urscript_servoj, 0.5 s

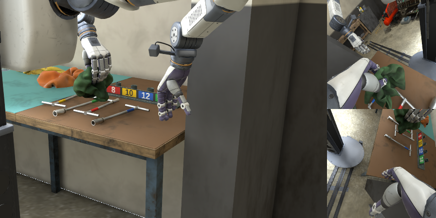R joints -15 102 -16 138 77 -47 -18, 286 -328 102, -13 -37 -92, 35 85 -39, 96, tips 15 -12 123, 21 106 124, 4 106 125, -13 107 122, -28 104 102. L joints 40 28 -49 119 81 -91 -40, 358 24 142, 0 0 -100, 39 92 0, 3, tips 20 -42 123, 20 -60 126, 4 -59 124, -12 -53 122, -28 -54 109. Torso joints 724. Camera -650 -815 439, 83 47 -29, 50 -87 3
servoj([-0.2553, 1.7846, -0.2829, 2.4172, 1.3524, -0.8176, -0.3085]) # right
rq_move(0) # right
set_thumb([0.015, -0.012, 0.123]) # right
set_index([0.021, 0.106, 0.124]) # right
set_middle([0.004, 0.106, 0.125]) # right
set_ring([-0.013, 0.107, 0.122]) # right
set_little([-0.028, 0.104, 0.102]) # right
servoj([0.7023, 0.4852, -0.8486, 2.0756, 1.4058, -1.5837, -0.7057]) # left
rq_move(248) # left
set_thumb([0.020, -0.042, 0.123]) # left
set_index([0.020, -0.060, 0.126]) # left
set_middle([0.004, -0.059, 0.124]) # left
set_ring([-0.012, -0.053, 0.122]) # left
set_little([-0.028, -0.054, 0.109]) # left
set_torso([0.724])

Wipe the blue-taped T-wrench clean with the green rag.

servoj([-0.2543, 1.7855, -0.2853, 2.4167, 1.3527, -0.8149, -0.3094]) # right
servoj([0.5657, 0.4201, -1.0090, 1.9807, 1.2055, -1.4327, -0.8086]) # left
rq_move(255) # left
set_thumb([0.017, -0.058, 0.115]) # left
set_index([0.020, -0.044, 0.120]) # left
set_middle([0.004, -0.055, 0.123]) # left
